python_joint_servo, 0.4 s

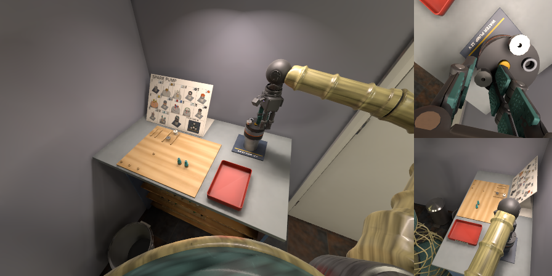R joints 106 71 82 114 -82 -95 -38, 637 -405 1076, -1 -1 -100, 99 -16 -1, 32. Torso joints 668. Base. Head -13 43. Camera 131 -20 1522, 71 -16 -68, -23 -97 0
arm.servo_j([1.852, 1.245, 1.429, 1.997, -1.438, -1.656, -0.657])
arm.gripper.move(0.032)
torso.move(0.668)
base.move(0.000, 0.000, 0.000)
head.move(-0.227, 0.748)

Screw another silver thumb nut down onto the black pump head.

arm.servo_j([1.815, 1.247, 1.471, 1.997, -1.445, -1.664, -1.478])
torso.move(0.669)
